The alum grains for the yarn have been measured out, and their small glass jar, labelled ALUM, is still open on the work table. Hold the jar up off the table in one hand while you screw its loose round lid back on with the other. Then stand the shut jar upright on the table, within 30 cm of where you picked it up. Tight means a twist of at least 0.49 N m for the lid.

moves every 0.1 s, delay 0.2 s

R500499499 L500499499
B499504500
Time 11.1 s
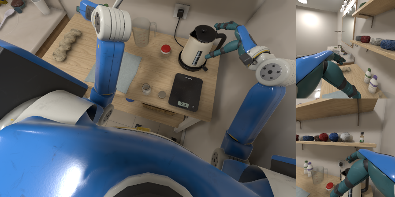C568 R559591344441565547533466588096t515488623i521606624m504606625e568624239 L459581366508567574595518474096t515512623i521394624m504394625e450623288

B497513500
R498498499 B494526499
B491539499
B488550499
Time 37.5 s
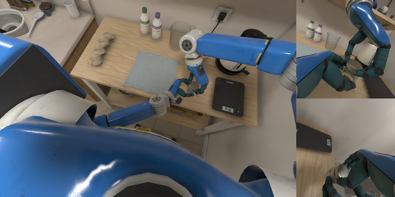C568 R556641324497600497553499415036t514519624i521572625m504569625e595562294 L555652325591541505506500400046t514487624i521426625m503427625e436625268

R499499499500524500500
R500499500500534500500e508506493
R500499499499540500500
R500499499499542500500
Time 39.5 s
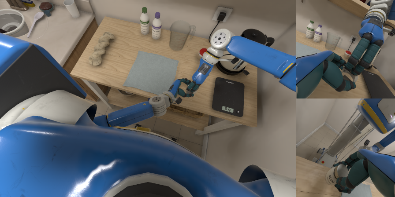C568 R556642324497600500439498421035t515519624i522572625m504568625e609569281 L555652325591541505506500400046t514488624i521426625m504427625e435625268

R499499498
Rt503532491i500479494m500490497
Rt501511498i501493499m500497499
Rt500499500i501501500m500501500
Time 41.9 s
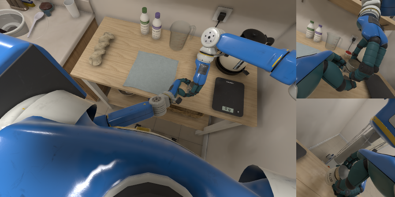C568 R556642324496600499469498405051t515513624i521580626m504580625e603567286 L555652325591541505506500400046t516487624i521426625m504427625e435625268

Rt500504500i500495500m500495500
R499499499t500504500i500495500m500495500
Rt500499500i500494500m500495500
Ri500499500m500495500
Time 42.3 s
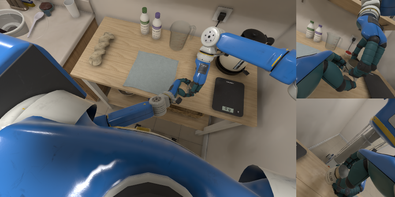C568 R556642324496600499469498405043t516516625i521574626m504574625e603567287 L555652325591541505506500400046t516487624i521426625m504427625e435625268

Rm500495500
Rm500495500
Rt500509499i500493499m500498499 Lt502456486
Rt501526495i500483496m500493497
Rt503538488i499475492m500489495
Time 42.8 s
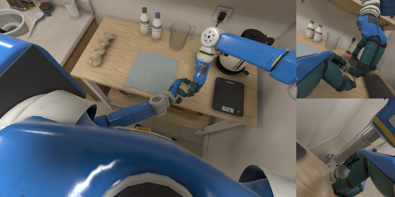C568 R556642324496600499469498405041t516515624i521573626m504569626e603567287 L555652325591541505506500400046t516487624i521426625m504427625e436625268

Rt502530492i499480494m500490496
Rt502530492i499478494m500489497
hold
hold
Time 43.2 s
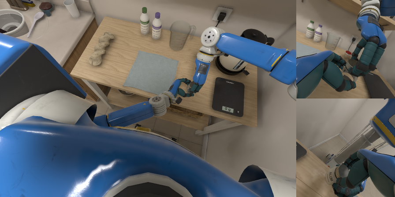C568 R556642324496600499469498405037t516518624i521571625m504569625e603567287 L555652325591541505506500400046t515487624i521426625m504427625e435625268

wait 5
R499498500500506500500
R499498500500512500500
R500498499500515500500
R500498499500515500500
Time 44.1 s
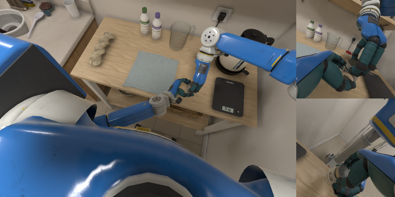C568 R556642324496600499465498406037t515518624i522571626m504569625e604567285 L555652325591541505506500400046t515487624i521426625m504427625e436625268

R500498499500513500500
R499499499500511500500
R499498499500509500500
R499498500500508500500
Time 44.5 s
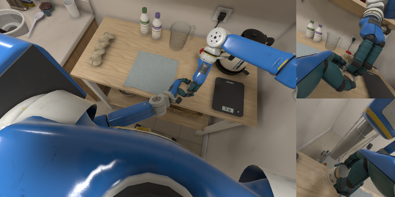C568 R556642324496600500446498416037t515518624i522571626m504569625e607568282 L555652325591541505505500400046t515487624i521426625m504427625e435625268

R499498499500505500500t503532491i498477493m501488496
R499499499t504536488i498475491m501487495
Rt505540486i498472490m501485494
Rt506542484i499471489
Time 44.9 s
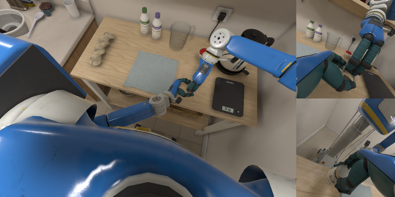C568 R556642324496600500440498420037t514518624i521571626m504569625e608569281 L555652325591541505505500400046t515487624i521426625m504427625e435625268

hold
R499498500500501500500
R499498499500502500500
R499498499500506500500
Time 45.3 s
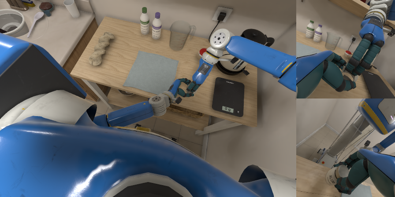C568 R556642324496600500440498420036t514519624i522571626m504569625e608569281 L555652325591541505505500400046t515487624i521426625m504427625e435625268

R499498499500512500500
R499498499500516500500e509498492
R499498499500515500500
R499498500500513500500
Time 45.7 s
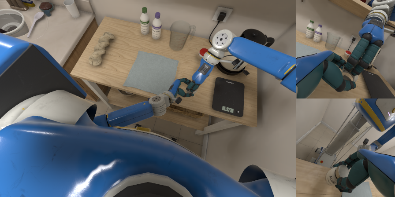C568 R556642324497600500428498431036t513519624i522571626m504569625e611569279 L555652325591541505505500400046t514487624i521426625m504426625e435625268

R499498500500511500500t509542485
R499498500500510500500
R499498500500508500500
R499498500500508500500t511542484
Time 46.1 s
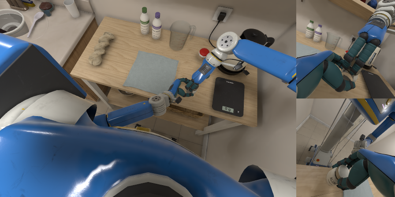C568 R556642324497600501420498440036t511519624i523570626m504570625e613568276 L555652325591541505505500400046t513487624i521425626m504426626e435625269

R499498500500508500500
R499498500500508500500
R499498500500507500500t513542484m500484494
R499498500500506500500 Lt507457487i499529491m500517495
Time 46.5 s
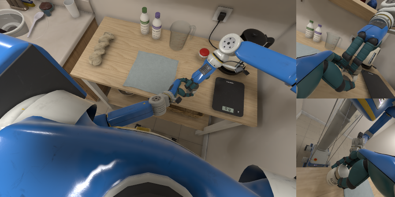C568 R556642324497600501415498448036t511519624i522571626m504569625e615569274 L555652325591541504505500400046t512486624i521425626m504425626e435625269

R499498499500506500500
R499498499500506500500
R499498499500505500500
R499498500500504500500t514542484i497471489 Lt508458486i498530490m500518493
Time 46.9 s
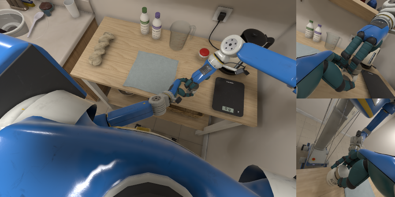C568 R555642324498600501411498455036t511519624i523570626m504569625e616569272 L555652325591541504504500400046t512486624i522425626m504425626e435625269

hold
R499498500500503500500
R499498499500504500500t515542484
R499498499500504500500
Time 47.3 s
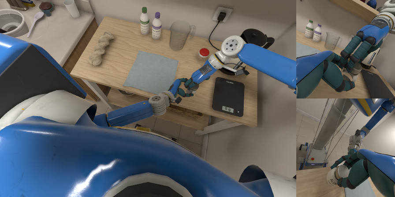C568 R555642325498600501410498456036t512519624i519571625m504569625e616569272 L555652325591541504504500400046t513486624i521425626m504425626e435625269

R499498499500504500500
Lt509458487m501518494
R499497500500504500500
hold
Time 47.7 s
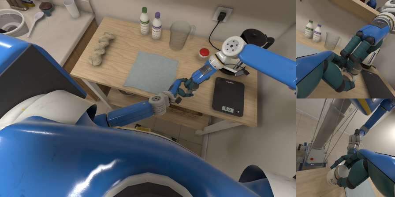C568 R555642325498600501409498459036t513518624i519571625m504569625e617569271 L555652325591541504504500400046t512486624i521425626m504425626e435625269

R499498499500504500500t515543483i501472490m500485494
R499499499500500500500 L499498499500500500500
hold
L499498500
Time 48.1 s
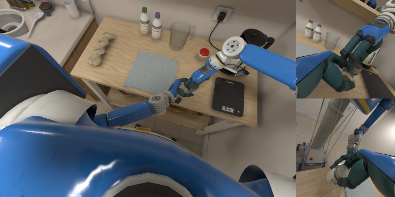C568 R555642325497600501408498460036t513519624i520571625m504568625e617569271 L555652325591541503503500400046t513486624i521425626m505425626e434625270

Lt509457487
hold
R499498498500497500500t509527493i500482495m501492497
R499498499500485500500t502505500i500497500m500498500
R499498499500478500500t500498500i500502500m500502500
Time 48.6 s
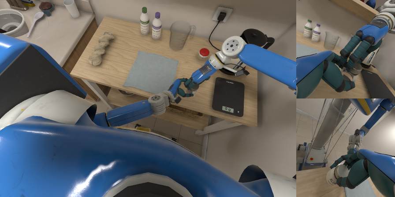C568 R555642325497600501409498458036t515518624i520571625m503568625e616569272 L555652325591541502502500400046t513486624i521425626m505425626e434625271

R499499499500483500500t500497500i499504500m500504500
R500499499500492500500t500495499i500508500m500509500
R500496498t500485499i500518500m500520500
R500491498t501486499i501514500m500517500
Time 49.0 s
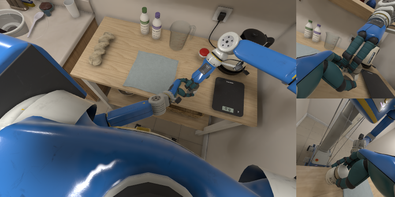C569 R556642324497600500422498438045t514514624i520575626m504572625e613569276 L555652325591541504504500400046t518487624i520425626m504427626e435625269

R501482497t500493500m500511500
R505475493504501499500t500501500i501501499e514483491
R511469485514504497500
R518470476523508496500m501500500 Lt501456486i500529491m500514495
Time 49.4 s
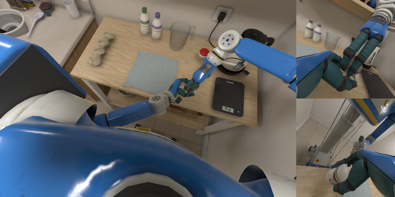C568 R556637324497600501422498438072t515502624i521589626m503588625e615566274 L555652325591541504504500400046t519487624i520425626m504428625e435625269

R522474468529510496500
R524481465530509497500
R520488468526508497500
R515493476520506498500 Lt500456486
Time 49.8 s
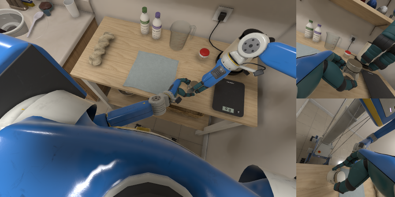C568 R565626315506593537416524452069t515504624i521588625m504589625e630554250 L555651325591541504504500400046t519487624i520425626m503428625e435625270

R509496485514504498500
R505497491508503499500
R498498499501499500500
R499498497 L501498497
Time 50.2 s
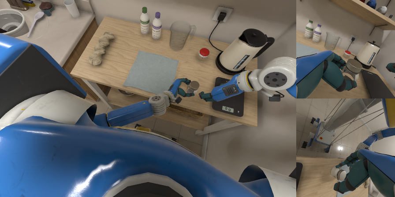C569 R569624310509586551414533461069t515505624i521588625m504589625e634550238 L555651325591541504504500400046t517487624i520425626m503427625e435625269

hold
Lt501456486
hold
R498497501498500500500 L500500501
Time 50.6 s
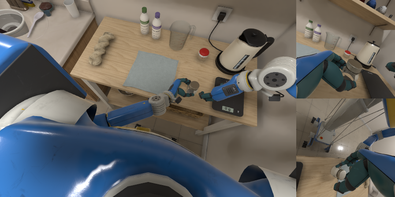C568 R568624310509585552414533461069t515505624i521588625m504589625e634551238 L555651325591541504504500400046t516487624i520425626m503427625e435625270

R496494505495498500500 L502505503
R494489510492496500500 L504511506501500500500
R492484516489494500500 L504518507501499500500
R490482519487492500500 L503522506501499501500
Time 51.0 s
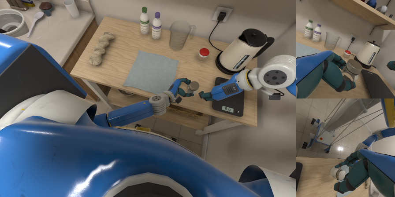C568 R568623311508587548415531458069t515505624i521588625m504589625e633551243 L555653326591541504504500400046t514487624i520425626m503427625e436625270

R489481520486492500500 L501525504501499501500e517502487
R490482517487493500500 L500523502m501516494e516502486
R491485513490494500500 L499518500501499500500e515501486
R494490507494496500500 L499510499
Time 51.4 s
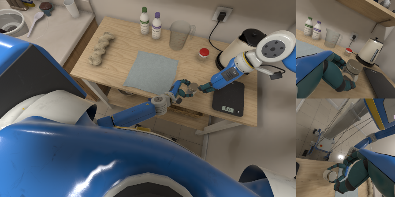C568 R564616319503595531420521443069t515505624i521588625m504589625e628551257 L557664328591542505505502400046t514487624i520425626m503426625e443626264

R496494503497498500500 L499505498
hold
hold
R499499499
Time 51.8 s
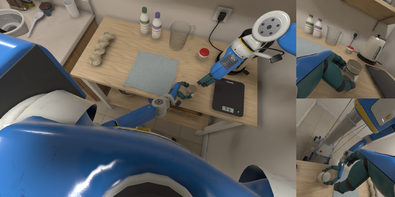C568 R562614321502597525423517439069t515505624i521588625m504589625e626551262 L557667328590542506506503400046t514487624i520425626m504426625e446626261

hold
hold
L498498500
R498499499 L497497500
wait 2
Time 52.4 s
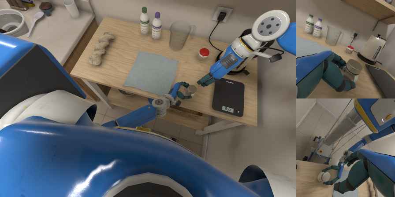C568 R562614321502597525422517439069t515505624i521588625m504589625e626551262 L557667328590542506506503400046t514487624i520425626m504426625e446626261

L499499499
hold
hold
L499500499
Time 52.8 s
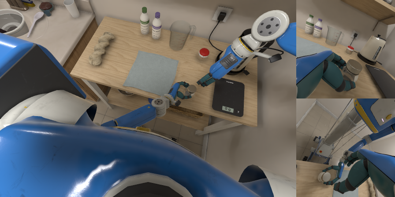C568 R562614321502597525422517439069t515505624i521588625m504589625e626551262 L557667328590542506506503400046t514487624i520425626m504426625e446626261

L499502499
L499503500
L499503500
L499503499
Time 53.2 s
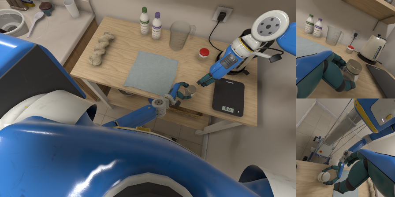C568 R562614321502597525422517439069t515505624i521588625m504589625e626551262 L557668329590542506506503400046t514487624i520425626m504426625e447626260

L499498499
L498498499
hold
hold
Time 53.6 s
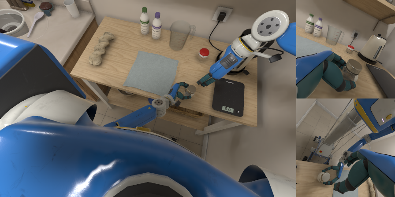C568 R562614321502597525422517439069t515505624i521588625m504589625e626551262 L557668329590542506506503400046t514487624i520425626m504427625e447626260

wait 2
Lt503458488i500528492
Lt501479497i500514497m500508498
Lt500501500i500499500m500499500
Lt500502500i500497500m500497500
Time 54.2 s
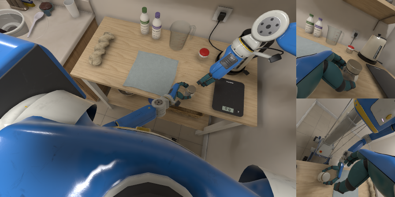C568 R562614321502597525422517439069t515505624i521588625m504589625e626551262 L557668329591542506506503400046t514488624i520425626m504427625e447626260

Lt500503499i500495500m500495500
Lt500508500i500489500m500489500
Lt501517499i500479499m500480499
Lt501512500i501484499m501483499
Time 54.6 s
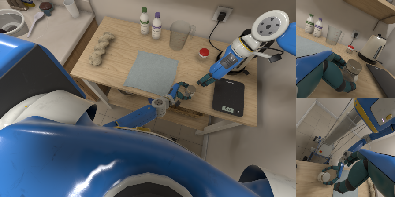C568 R562614321502597525422517439069t515505624i521588625m504589625e626551262 L557668329590542506506503400054t514491624i520421626m503423625e447626260

Lt501506500m501490500
Li501499500
Lt500499501
hold
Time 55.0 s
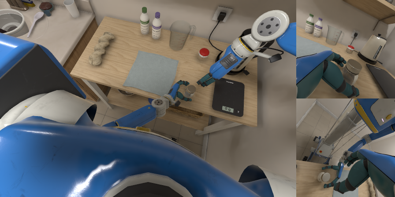C568 R562614321502597525422517439069t515505624i521588625m504589625e626551262 L557668329590542506506503400084t515503624i521404625m504404625e447626260

hold
Lt500499500
hold
L496498499
L490496499
L481492498500500501500
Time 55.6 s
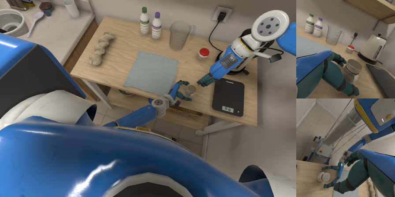C568 R562614321502597525422517439069t515505624i521588625m504589625e626551262 L557668328591542506506503400083t515502625i521404625m504404625e447626260

L471487498500500502500
L464478498500500506500
L459470498499499512500
L462466497497499515500e449482543
